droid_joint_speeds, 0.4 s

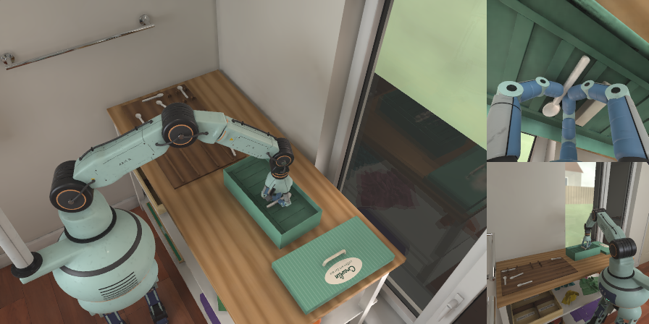R joints 109 61 66 9 55 -117, -236 -613 75, 0 -1 -100, 100 4 0, 5, tips 0 -15 133, 6 5 133, -6 5 132. Torso joints 281. Base. Camera -956 -32 1274, 58 -35 -73, -52 -85 0

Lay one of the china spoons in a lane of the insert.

[0.00, -0.01, 0.00, 0.00, 0.01, 0.00, 0.98, 0.000, -0.017, 0.010, 0.016, 0.014, 0.013, -0.015, 0.014, 0.012, 0.000, 0.000, 0.000, 0.000]
